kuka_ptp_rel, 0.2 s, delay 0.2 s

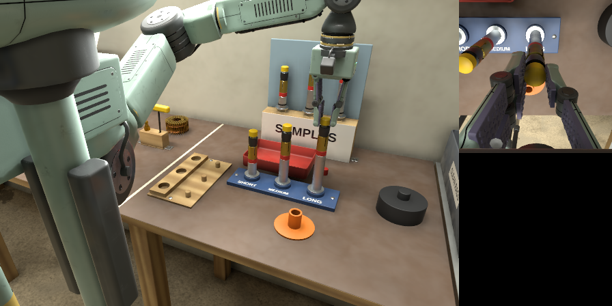R joints -17 112 76 94 66 101 98, 631 -278 974, 0 0 -100, 0 -100 0, 20. Torso joints 572. Base. Camera -61 -374 1236, 80 38 -47, 43 -90 -1

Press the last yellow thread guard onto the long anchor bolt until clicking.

PTP_REL {A1 0.15, A2 0.11, A3 -0.06, A4 -0.29, A5 -0.07, A6 0.16, A7 0.07}
GRIP(1.5)
